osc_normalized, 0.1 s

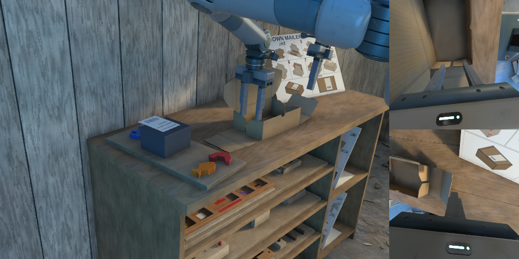R 648 -290 106, -4 24 -97, 18 -95 -25, 0. L 588 82 82, 0 1 -100, -99 -16 0, 56. Base. Camera -346 960 583, 75 -52 -41, -56 -83 3

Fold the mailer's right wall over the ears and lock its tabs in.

[-0.003, 0.038, -0.110, 0.075, 0.008, 0.000, 1.00, 0.000, 0.000, 0.000, 0.000, 0.000, 0.000, 0.12, 0.000, 0.000, 0.000]
